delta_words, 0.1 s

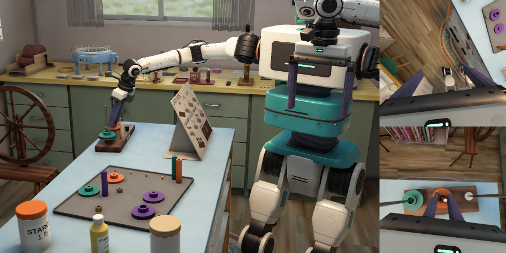R -321 588 1778, -36 93 10, 29 1 96, 29. L 330 318 1093, 0 100 0, -81 0 59, 128. Base. Camera 1419, 0 32 95, 100 -1 0

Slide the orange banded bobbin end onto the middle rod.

R away 2 tipaway 0 open 14 L right 0 B500500500
